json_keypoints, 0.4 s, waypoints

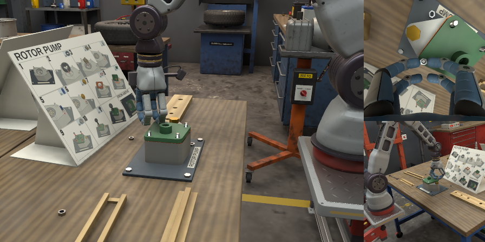R 786 -2 77, 1 0 -100, -47 88 0, 12, tips 18 -14 131, 18 13 131, -18 12 131, -18 -12 131. Base. Camera 554 849 405, 16 -92 -34, -98 -18 1
{"arm": {"points": [785.1, -2.3, 197.2, 793.5, -16.2, 77.2, 778.6, 11.6, 77.1], "thumb": [18.1, -14.3, 130.9], "index": [18.4, 13.2, 130.9], "middle": [-18.4, 12.3, 131.1], "ring": [-18.4, -12.2, 130.8]}, "base": [0.0, 0.0, 0.000]}

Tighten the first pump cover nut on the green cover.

{"arm": {"points": [785.7, -15.9, 196.9, 784.2, -25.5, 76.9, 789.4, -6.2, 76.9], "thumb": [18.1, 1.9, 119.6], "index": [18.4, -8.7, 114.8], "middle": [-18.4, -9.2, 115.3], "ring": [-18.4, 9.3, 115.3]}}
